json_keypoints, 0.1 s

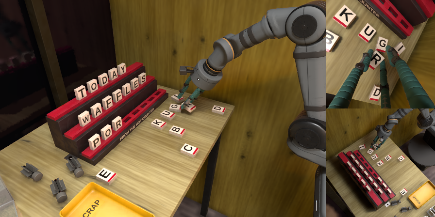R 655 -126 57, 50 -10 -86, 85 -17 51, 43. Base. Camera 323 637 571, 41 -72 -55, -87 -50 0
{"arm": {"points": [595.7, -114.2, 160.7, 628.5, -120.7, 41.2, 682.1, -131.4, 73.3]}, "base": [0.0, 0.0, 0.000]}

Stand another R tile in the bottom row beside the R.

{"arm": {"points": [604.0, -81.1, 170.6, 655.0, -89.0, 58.0, 702.0, -97.3, 96.6]}, "base": [-0.1, 0.0, 0.000]}
